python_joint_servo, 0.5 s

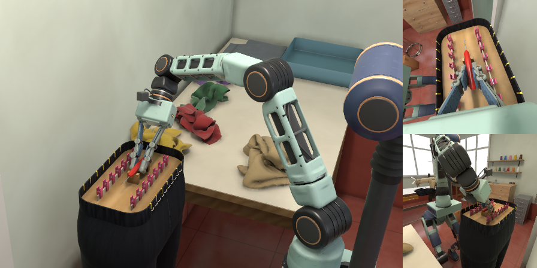R joints 26 31 3 80 38 91 58, 531 -29 1008, -2 70 -71, 100 3 1, 14. Torso joints 236. Base. Camera -48 1117 1868, 29 -81 -51, -93 -37 6
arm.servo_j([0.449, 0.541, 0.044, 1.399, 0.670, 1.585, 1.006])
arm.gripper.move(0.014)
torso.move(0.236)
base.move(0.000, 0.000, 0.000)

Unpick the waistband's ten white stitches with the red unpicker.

arm.servo_j([0.449, 0.521, 0.044, 1.343, 0.673, 1.644, 1.053])
arm.gripper.move(0.000)
